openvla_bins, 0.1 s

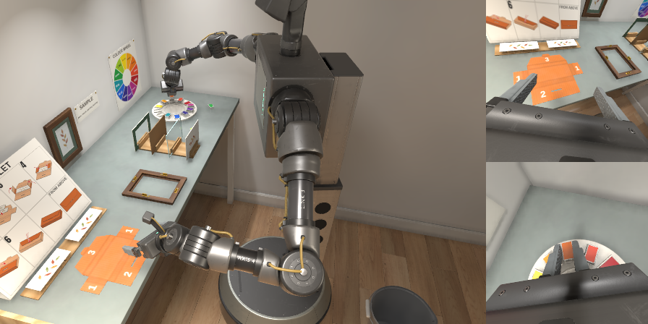R -386 -368 1952, -21 24 95, 96 -15 25, 21. L -288 219 1053, -67 9 74, 64 -43 64, 110. Base. Camera 961, 3 -80 -61

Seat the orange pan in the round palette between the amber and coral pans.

128 131 129 128 128 128 36 128 128 128 128 128 128 255 128 128 128
